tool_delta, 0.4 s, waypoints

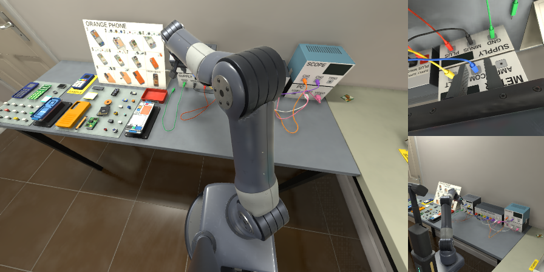R -72 382 613, 9 84 54, -99 0 15, 29. Base. Camera 1355, 0 84 54, 100 0 0

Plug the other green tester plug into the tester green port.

R550565503504509507500 B500500500
